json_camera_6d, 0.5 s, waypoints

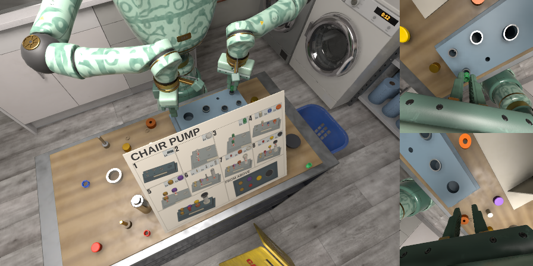R -83 -76 707, 3 49 87, 4 87 -49, 23. L 120 -173 808, 3 48 87, -93 -30 19, 13. Base. Camera 729, -3 -48 -87
{"right": {"position": [-0.083, -0.076, 0.707], "rotation": [0.999, -0.050, -0.006, 0.041, 0.873, -0.487], "gripper": 0.023}, "left": {"position": [0.120, -0.173, 0.808], "rotation": [-0.355, 0.822, -0.445, -0.935, -0.298, 0.194], "gripper": 0.013}, "base": [0.000, 0.000, 0.000]}

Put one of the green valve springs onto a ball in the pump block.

{"right": {"position": [-0.082, -0.076, 0.707], "rotation": [0.999, -0.050, -0.006, 0.041, 0.873, -0.487], "gripper": 0.023}, "left": {"position": [0.121, -0.171, 0.813], "rotation": [-0.355, 0.820, -0.450, -0.935, -0.298, 0.195], "gripper": 0.010}, "base": [0.000, 0.000, 0.000]}
